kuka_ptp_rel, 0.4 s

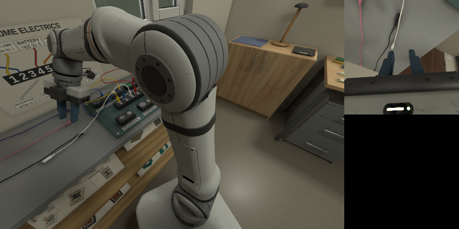R joints -29 7 96 29 76 56, 415 316 931, -20 43 -88, -58 -78 -25, 30. Torso joints 212. Base. Camera -3 116 1245, 63 -29 -71, -42 -91 0

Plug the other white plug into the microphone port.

PTP_REL {A1 -1.45, A2 5.73, A3 3.20, A4 14.64, A5 -2.83, A6 9.32}
